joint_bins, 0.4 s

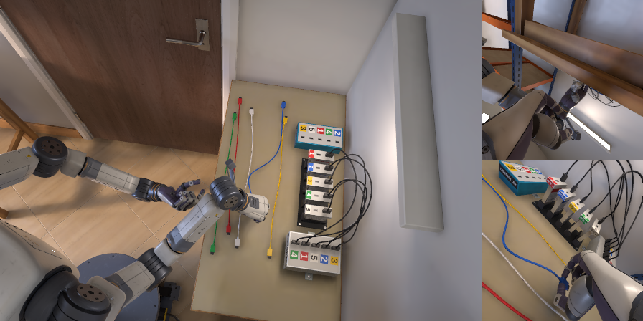R joints 22 -1 16 102 -30 -98 30, 531 -386 846, -9 5 -99, 52 -85 -9, 3, tips 18 34 106, 19 60 107, 6 45 63, -10 42 56, -22 42 51. L joints 50 2 -108 57 55 61 -111, 502 -205 885, 66 -46 59, 55 83 4, 10, tips 15 -29 124, 15 -64 126, 6 -44 74, -10 -41 67, -21 -39 59. Torso joints 702. Base. Camera 207 -480 2000, 37 17 -91, 50 -86 4

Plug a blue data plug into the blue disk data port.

115 149 123 128 214 155 146 0 129 133 125 129 123 125 128 128 128 128 129 127 128 128 128 124 130 137 151 157 109 159 26 128 128 128 128 128 128 128 128 128 128 128 128 128 128 128 128 128 128 128
